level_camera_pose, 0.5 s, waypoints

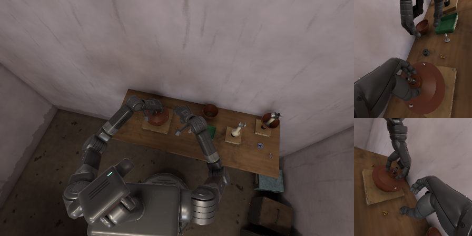R 4 1005 470, -13 97 22, -50 -26 83, 46, tips 15 17 125, 24 77 126, 6 77 126, -10 40 66, -21 39 60. L -137 1059 524, 0 100 0, -86 0 -52, 37, tips 15 -21 124, 24 -72 125, 5 -73 125, -10 -42 56, -22 -42 51. Base. Camera 1988, -1 91 42, 100 1 0
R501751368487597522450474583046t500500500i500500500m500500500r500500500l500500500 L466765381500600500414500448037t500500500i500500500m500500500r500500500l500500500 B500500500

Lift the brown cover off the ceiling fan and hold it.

R501751367487597522450474583047t500499500 L465746381500600500414500448022t503468490i498515496m500516495
